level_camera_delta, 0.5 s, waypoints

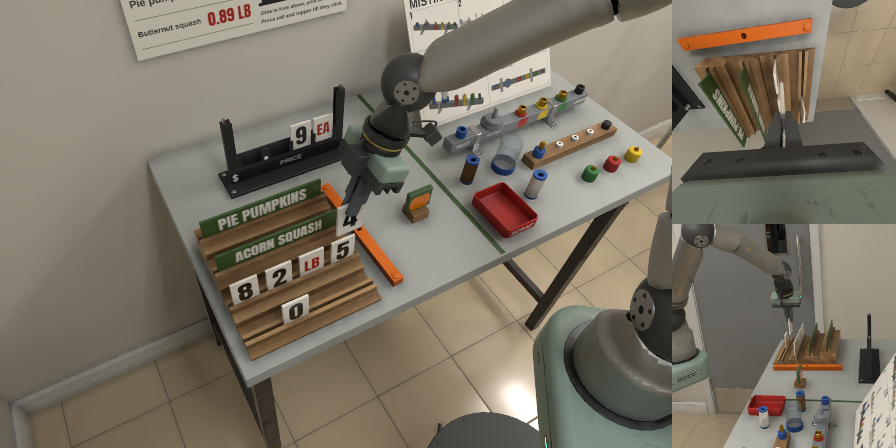R 46 613 542, -30 94 -17, 48 0 -88, 4. Camera 807, 3 77 64, 100 -4 0

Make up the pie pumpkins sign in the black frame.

R409499680500500500496
